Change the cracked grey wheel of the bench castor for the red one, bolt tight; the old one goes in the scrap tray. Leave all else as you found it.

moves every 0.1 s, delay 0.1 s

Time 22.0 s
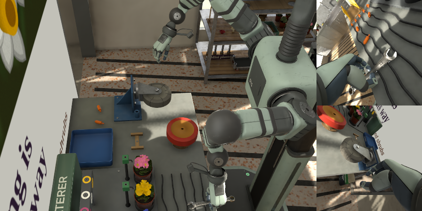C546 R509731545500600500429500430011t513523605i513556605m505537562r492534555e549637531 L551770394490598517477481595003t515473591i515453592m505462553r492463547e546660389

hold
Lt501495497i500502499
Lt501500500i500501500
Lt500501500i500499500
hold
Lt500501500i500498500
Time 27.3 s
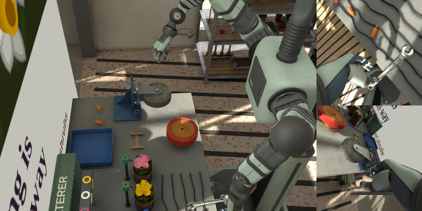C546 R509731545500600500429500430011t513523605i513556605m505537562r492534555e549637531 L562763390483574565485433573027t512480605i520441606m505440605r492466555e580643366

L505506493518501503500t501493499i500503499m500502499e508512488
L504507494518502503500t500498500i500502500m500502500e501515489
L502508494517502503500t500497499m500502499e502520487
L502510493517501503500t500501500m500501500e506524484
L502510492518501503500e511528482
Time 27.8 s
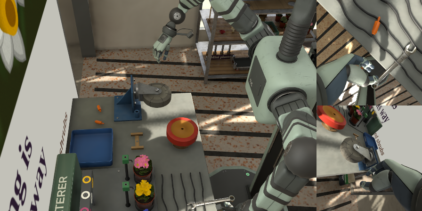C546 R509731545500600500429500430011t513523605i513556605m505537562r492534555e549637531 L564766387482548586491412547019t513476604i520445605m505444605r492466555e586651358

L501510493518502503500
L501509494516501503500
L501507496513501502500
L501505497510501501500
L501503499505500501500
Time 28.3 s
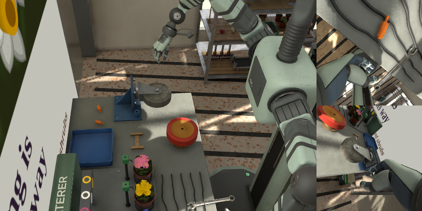C546 R509731544500600500429500430011t513523605i513556605m505537562r492534555e549637531 L564769383482519597497402519020t513477604i520445606m505445605r492466555e592666350

L500502500502500501500
hold
hold
hold
L500499506
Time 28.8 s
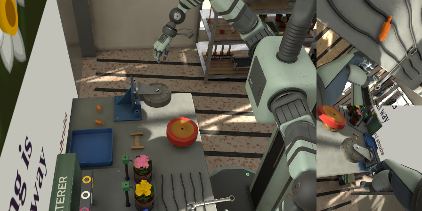C546 R509731544500600500429500430011t513523605i513556605m505537562r492534555e549637531 L564770383483513598498401513020t513477604i520445606m505445605r492466555e593669349

L499499513
L497498520
L496497523499499500500t500499500i500503500m500501500
L496498521t500498500i500502500
L498499516t500493499i500504499m500503499r500500499
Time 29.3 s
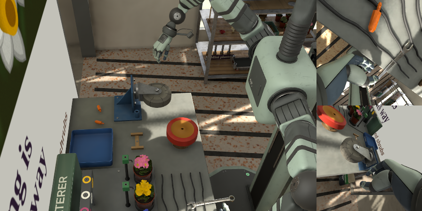C546 R509731544500600500429500430011t513523605i513556605m505537562r492534555e549637531 L563769389483514598498401514020t513477604i520445606m505445605r492466555e592668349

L499500510t500498500i500501500m500502500r500500501
L500500507t500497499i500502499r500499500
L500500504t500501500i500499500r500500501
hold
Lt500502501
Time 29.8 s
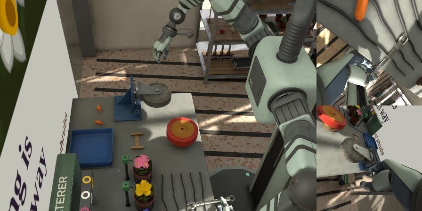C546 R509731544500600500429500430011t513523605i513556605m505537562r492534555e549637531 L561769396482514597497401514012t513472604i520449605m505447605r492466555e591668349

Lt500501500i500501500m500501500
Lt500497500i500504500m500504500
Lt500496500m500504500
Li500504500m500505500
Lt500497500i500504500m500505500
Lt500496500i500504500m500505500
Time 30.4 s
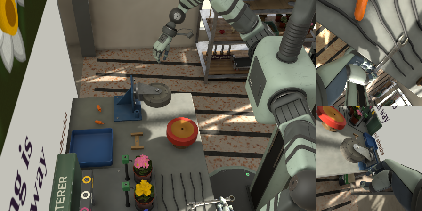C546 R509731544500600500429500430011t513523605i513556605m505537562r492534555e549637531 L561769396482514597497401514006t513470604i520452605m505452605r492466556e591668349

Li500505500m500505500
Lt499500500i500503500m500501500
Lt500495498i499502499m500503498r500500499
Lt501489496i499504498m499505497r500500497
Lt502486494i499505497m499506496
Lr500500497
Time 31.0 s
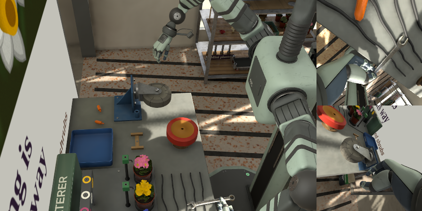C546 R509731544500600500429500430011t513523605i513556605m505537562r492534555e549637531 L561769396482514597497401514001t513468604i520455605m505455605r492466554e591668349

Lt501487495i498507497m500507496
Lt501488496m500507497r500500498
Lr500500498
L501499501r500500498
L501492500
L500484502i499506498r500499498
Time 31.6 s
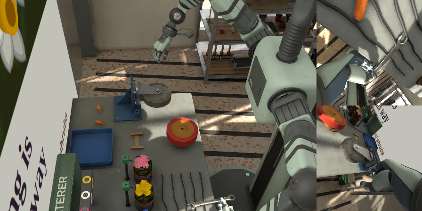C546 R509731544500600500429500430011t513523605i513556605m505537562r492534555e549637531 L561768396482514597497401514000t513468604i519455605m506455605r492466550e591668349

L496475510500502500500
L490468520500503501500
L486465528500504501500i498508496r500499499
L484465533500505501500e486470520
L483466535500505502500e487472521
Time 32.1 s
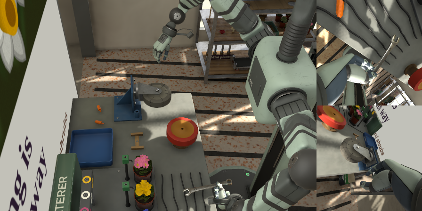C546 R509731544500600500429500430011t513523605i513556605m505537562r492534555e549637531 L557755403486514598499401514000t514467604i520454605m506456605r492465548e588655355

L484467537501505502500
L484470539501505502500
L486475542500505502500
L487483546500505502500
L489489549500504501500
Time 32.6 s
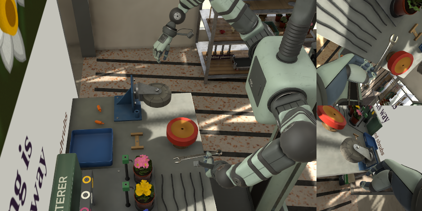C546 R509731544500600500429500430011t513523605i513556605m505537562r492534555e549637531 L548738426496514599503401514000t514467604i519454605m506457605r492465548e583643365

L490494550501504501500
L492497551500504502500
L492498551500504502500t499487495i499508497m499504498r500499499
L492498551500504502500
L492499552501505502500
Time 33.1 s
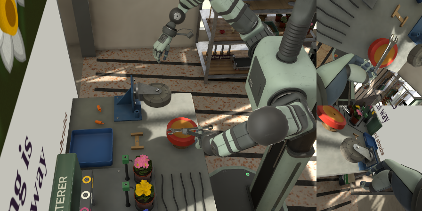C546 R509731544500600500429500430011t513523605i513556605m505537562r492534555e549637531 L543735450502514599506401514000t514467604i519454605m506457605r492464547e566643376

L494500552501505502500
L495500551500504502500
L496501551500504501500
L497501552500504501500
L497502551500504502500
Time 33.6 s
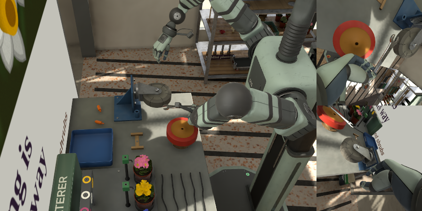C546 R509731545500600500429500430011t513523605i513556605m505537562r492534555e549637531 L540735481511514598509401513000t514467604i520454605m505456605r492464547e551645397

L497504546500504502500
L498505539501503501500
L498505528500502501500
L499505519500502501500t498488495
L500503510
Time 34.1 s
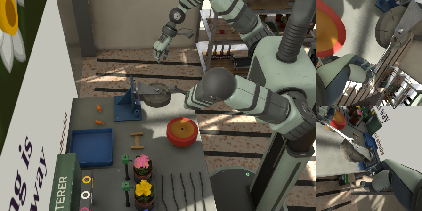C546 R509731545500600500429500430011t513523605i513556605m505537562r492534555e549637531 L538737502517514598512402512000t514467604i520454605m505456605r492464547e544649417

L501501504
L501500501
hold
hold
L498500501500498501500
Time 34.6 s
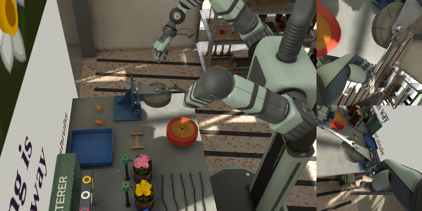C546 R509731545500600500429500430011t513523605i513556605m505537562r492534555e549637531 L538738504518514597512401512000t513467604i520454605m505456605r492464547e543650419

L496501502500497501500
L496503502500497501500
L498506501
L500508500
L501509499
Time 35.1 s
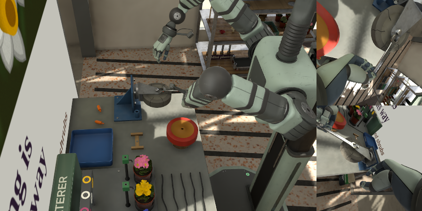C546 R509731545500600500429500430011t513523605i513556605m505537562r492534555e549637531 L536740505514514598513402513000t513467604i520454605m505456605r492464547e543651420

L501508499
L501508499
L501508499
L501508500
L500508500
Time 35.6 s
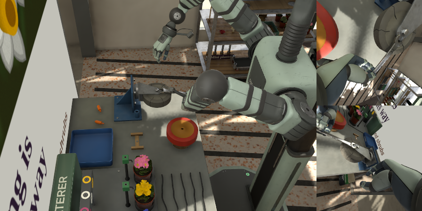C546 R509731545500600500429500430011t513523605i513556605m505537562r492534555e549637531 L536744505514514598513402512000t512467604i520455605m505455605r492464547e541655421

L500508499
hold
hold
Li499506498m499507497
L502500500
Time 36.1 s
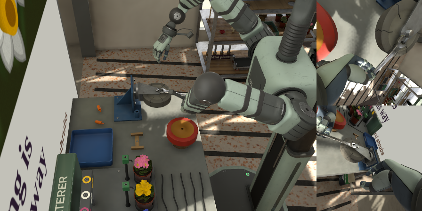C546 R509731545500600500429500430011t513523605i513556605m505537562r492534555e549637531 L536747505514514598513402512000t512467604i519455605m505455605r492464547e540657422

Lt501484493i498508497m499509495r500500501
L501500500t504471484i497515493m499516490
L500500499500501500500t507462474i495520489m499521486
Lt507462474i497521488m499521486
hold
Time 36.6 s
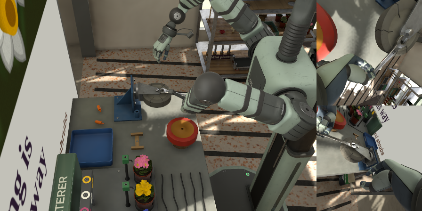C546 R509731545500600500429500430011t513523605i513556605m505537562r492534555e549637531 L536747505515514598513402512000t511466603i518456605m505455605r492464548e540657422

L499499500r500500499
L497499500
L496499499
L496499499
L496499499
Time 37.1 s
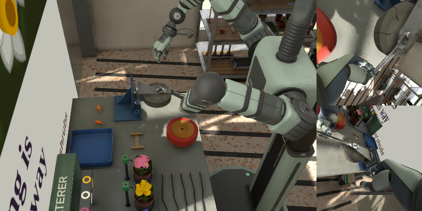C546 R509731545500600500429500430011t513523605i513556605m505537562r492534555e549637531 L534746505515514598513402512000t512466603i519456605m505455605r492464547e540657421

L495499499
L495499499
L495499499
L494499499501500500500
L493499499
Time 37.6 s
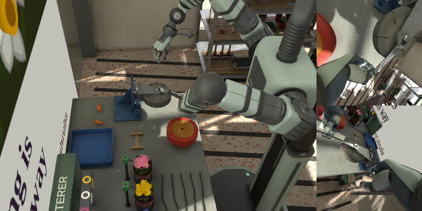C546 R509731545500600500429500430011t513523605i513556605m505537562r492534555e549637531 L532746504515514598513402512000t511466603i519456605m505455605r492464547e540657421

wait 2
L499500500500500501500
hold
L499500500500500500500t508463474m498521485
hold
L499500501500499500500
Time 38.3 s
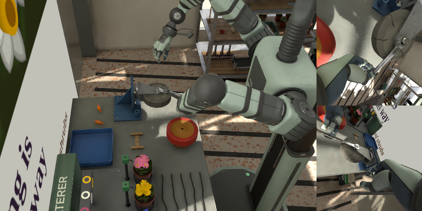C546 R509731545500600500429500430011t513523605i513556605m505537562r492534555e549637531 L531746504516514598513402512000t511466603i519456605m505455605r492464547e540658420

L500500504500495501500
L501500508500491501500
L501499512500487501500
L502499516501484500500
L501499520501482500500
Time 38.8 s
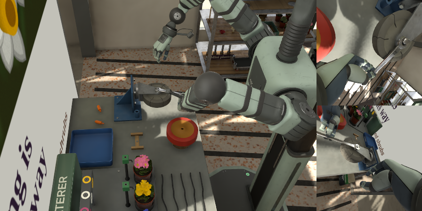C546 R509731544500600500429500430011t513523605i513556605m505537562r492534555e549637531 L531746506505515599511402514000t512466603i519456605m505456605r492464547e540657423

L500500520501482501500
L499499519500482501500e506497529
L498499518500482501500e508497531
L497499518501482501500e505503526
L496500516501483501500e502510521
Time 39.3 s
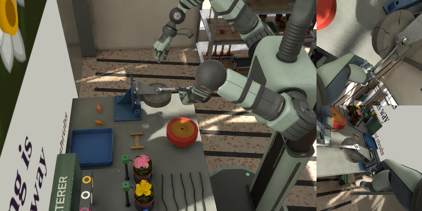C546 R509731545500600500429500430011t513523605i513556605m505537562r492534555e549637531 L531746516474515595507402517000t512466603i519456605m505456605r492464547e542656436

L496500513501485500500e499513514
L497499509500488500500e498514510
L499499504500493500500e498509504
hold
hold
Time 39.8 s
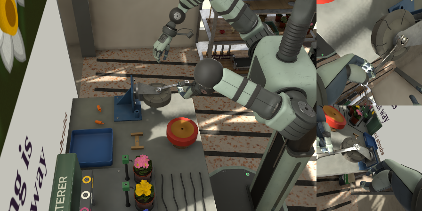C546 R509731545500600500429500430011t513523605i513556605m505537562r492534555e549637531 L529746522453514587503402517000t512466603i519456605m505456605r492464547e542662443

Lt508465477i496519489m498520487
Re506494508 Lt507471484i497516492m498517490
Re513489516 Lt505476488i497513494m499514492
Re516488520 Lt505479491i498511495m499512493
R501500500500501500500e515490518 Lt504483493i501510496m499511494
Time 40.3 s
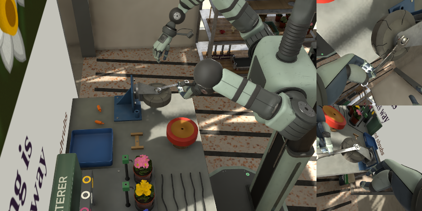C546 R509731545500600500429500430011t513523605i513556605m505537562r492534555e552634534 L529746522452514587503402517000t512466603i517456605m505455605r492464547e542662443

R501500499500510500500e512491507 L501500499500501500500t505484494m501510495
R501500499500520500500 L502500498500502500500t504485494i500508497m502508496e496505493
R501499498500533500500 L503499498t503485494i499506497e495507492
R500499498500544500500 L504498500t502486494e496507496
R501499498500549501500 L508496504t502487495e498505500
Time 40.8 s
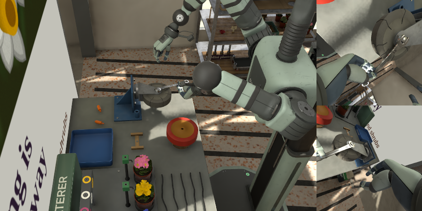C546 R509731545500600500412500453011t513523605i513556605m505537562r492534555e558629534 L529746522453514587503402517000t514468604i520456605m506456605r492464547e541664441

R501499499500550501500e510496444 L510494507i498506498e499505503
R501500499499551500500e515496453 L509488507e500502500
R501500499499551500500e515496466 L507481505t501487496e501494497
R500499500500551501500e509498479 L506477496500502500500m499507496
R500499500501551501500e501501494 L504477486500504499500i498508497m499506497
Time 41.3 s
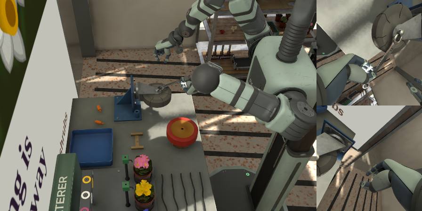C546 R510731544501600499409501541011t513523605i513556605m505537562r492534555e564626510 L532740525453514587503402517000t515468604i520454605m505457605r492464547e541664440

R500499500500551500500e492503507 L502485468501507498500t499487495m499505497e497484459
R500499499500551500500e485509504 L501495453501509497500e495491440
R501500499500551500500 L501500446501511497500
R501500499500551500500 L502501445501512496500
R501500500500551501500 L502501445501512496500t498488495m500504498
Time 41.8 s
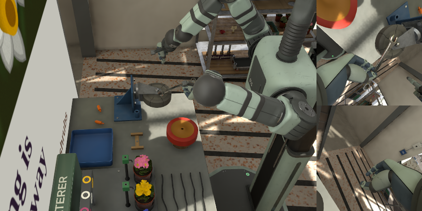C546 R509731545500600500478500598011t513523605i513556605m505537562r492534555e560629509 L534734507466515593501401516000t515468604i520454606m504458604r492464547e539658416

R502500501500550500500 L502501446500512497500
R503500501500541500500 L502501447500512497500
R502500500499530500500 L502501447501511497500
R501501494499520500500 L503501446501510497500
R500502487500513500500 L503502446501508498500e539510451
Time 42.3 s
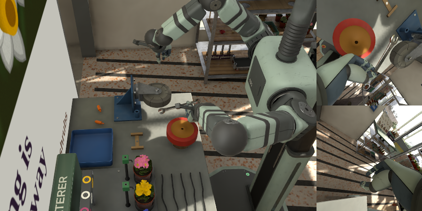C546 R509731545500600500555500584011t513523605i513556605m505537562r492534555e549638513 L535734478488515598498401514000t514468604i519454606m504457604r492464547e551662379

R499502480500512500500 L503503447500505499500e541511456
R498502474500515500500 L504505447
R497503472500516500500 L508509449500500500500
R497504471499516500500 L513514453500498500500t497488495m501503498
R498503471499517500500 L521524463500496500500
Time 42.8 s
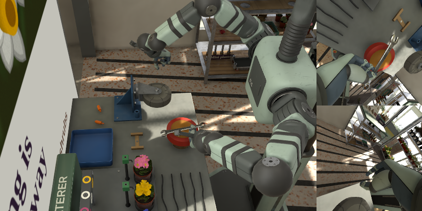C546 R508732533500600500575500566011t513523605i513556605m505537562r492534555e546643511 L538737449496514599497401514000t514468604i519454606m504457604r492464547e574668356

R498503472500517500500 L529533474499493500500
R497503472500516500500 L534538482499492500500
R497503472499517500500 L534539486500492500500
R498503472499517500500 L530538488500493500500
R498503473500516500500 L524536491499495500500
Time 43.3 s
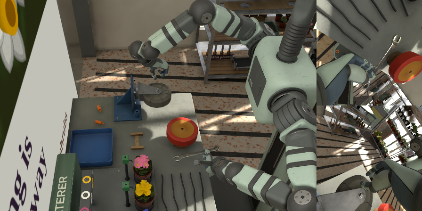C546 R506733518500600500592500539011t513523605i513556605m505537562r492534555e542650509 L552754435484513598496401513000t513468604i519454606m506456605r492464547e596684346

R497503477500514500500 L514528496499497500500
R498503483499511500500e497506501 L505519499
R499502491499506500500 L500510500
hold
hold
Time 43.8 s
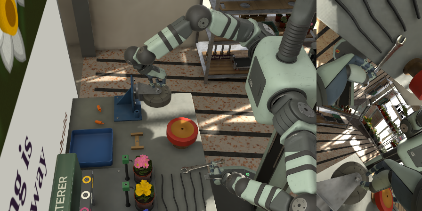C546 R505735507500600500598500518011t513523605i513556605m505537562r492534555e539654508 L557767432479514597495401513000t513468604i519455605m506455605r492464547e596688346

L501500501
R501500501
hold
hold
hold
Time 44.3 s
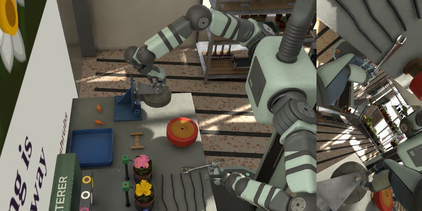C546 R505734506500600500598500518011t513523605i513556605m505537562r492534555e539654508 L558767432479514597495401513000t513468604i519455605m506455605r492464547e596688346

hold
R501500502
hold
hold
L501500501
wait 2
L501501501
L501503501
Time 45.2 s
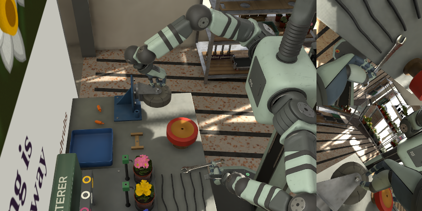C546 R505734507500600500598500518011t513523605i513556605m505537562r492534555e539654509 L558767433479514597495401513000t513468604i519455605m506455605r492464547e596688346

L501505500
L501506500
L501506501
L501505501
L501505501t500488496m499507497
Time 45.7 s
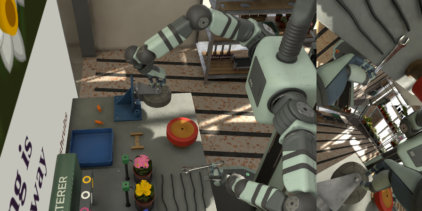C546 R505734507500600500598500518011t513523605i513556605m505537562r492534555e539654509 L558769433479514597495401513000t512467604i519455605m506455605r492464547e592688347

L501506500
L501500500
Lt502486495i500504498
hold
hold
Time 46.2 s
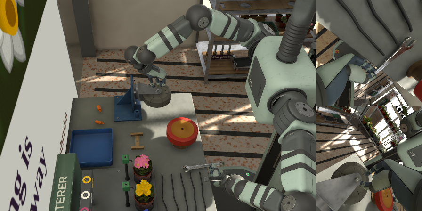C546 R505734507500600500598500518011t513523605i513556605m505537562r492534555e539654509 L558770433479514597495401513000t511468604i519457605m506455605r492464547e592688347

hold
hold
Lt503487495i498504498
R501501501
R501502501500499500500
R501503502
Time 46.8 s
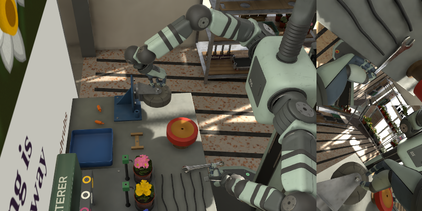C546 R505734507500600500598500518011t513523605i513556605m505537562r492534555e539654509 L558770433479514597495401513000t512468604i519457604m506455605r492464547e592688347

R500505503500499500500
R500505503500498500500
R500505503
R501505502500498500500
R501505503
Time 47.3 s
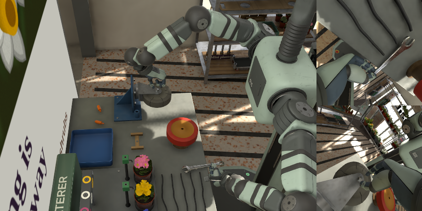C546 R505737508500600500598500520011t513523605i513556605m505537562r492534555e539655509 L558770433479514597495401513000t512468604i519457604m506455605r492464547e592688347

R501505503500499500500
R500505502500499500500
R500506501
R501506501 Lt504486495
R501505501
